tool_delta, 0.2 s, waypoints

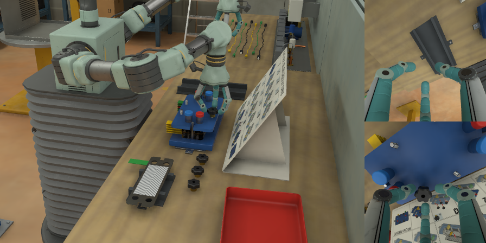R 107 581 1232, 0 100 0, 95 0 31, 43, tips 0 -30 146, 26 15 147, -26 15 147. L 185 455 1662, 0 100 0, -22 0 -97, 44, tips 0 30 147, 26 -15 146, -26 -15 146. Base. Camera 692, 1 46 89, 100 -1 0

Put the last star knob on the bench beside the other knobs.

R500500500500500500491t500504500i496497500m504497500 L500500500500500500501t500500500i500500500m500499500 B500500500
